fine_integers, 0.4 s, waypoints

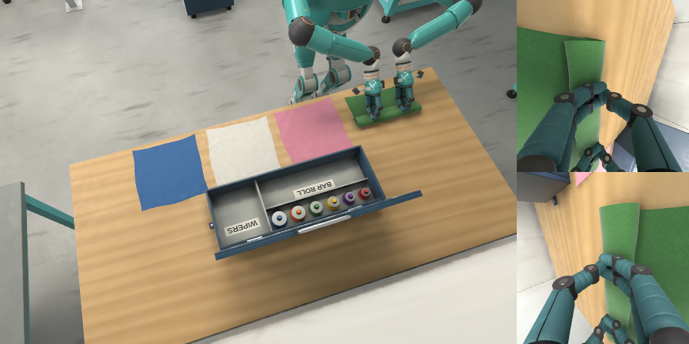R 638 -64 37, 73 -1 -69, -69 -1 -73, 0, tips 0 -2 144, 12 2 146, -12 3 145. L 639 71 37, 74 -1 -68, 67 -1 74, 0, tips 0 2 145, 12 -3 146, -12 -3 146. Base. Camera 1204 -707 1180, -38 10 -92, 29 96 -2
63787,-6440,3685,-17444,17437,-7647,0,0,-250,14448,1151,245,14622,-1151,329,14509,63897,7051,3673,17376,17196,7551,0,0,234,14486,1151,-259,14622,-1152,-286,14553,0,0,0

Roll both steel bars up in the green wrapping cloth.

61889,-6419,3710,-17566,17549,-7541,0,0,680,13972,1152,-504,14249,-1151,-78,14277,62080,7145,3574,17464,17276,7469,36,0,-672,14049,1152,451,14292,-1151,230,14287,-2,-1,0
